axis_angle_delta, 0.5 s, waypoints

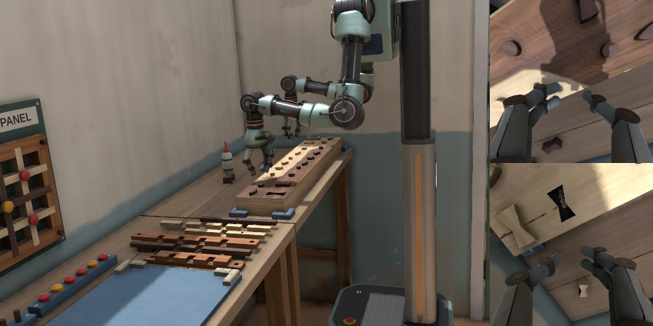R 439 -294 97, -1 0 -100, 40 92 0, 27, tips 0 -22 146, 12 21 146, -12 22 147. L 397 310 98, 1 -2 -100, 49 87 -1, 33, tips 0 25 145, 12 -25 146, -12 -25 146. Base. Camera -196 1896 534, 36 -90 -23, -93 -35 -9

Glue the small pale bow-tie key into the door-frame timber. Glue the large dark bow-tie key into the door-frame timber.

right position: 11.1 -2.4 -1.6; rotation: -0.20 -0.97 0.12 0.3; gripper: 2.7; thumb: 0.0 0.0 0.0; index: 0.0 0.0 0.1; middle: 0.0 0.0 -0.1
left position: 13.4 -12.0 -1.2; rotation: 0.04 0.00 -1.00 35.6; gripper: 3.2; thumb: 0.0 0.0 0.0; index: 0.0 0.0 0.0; middle: 0.0 0.0 0.0
base: 0.0 0.0 0.0
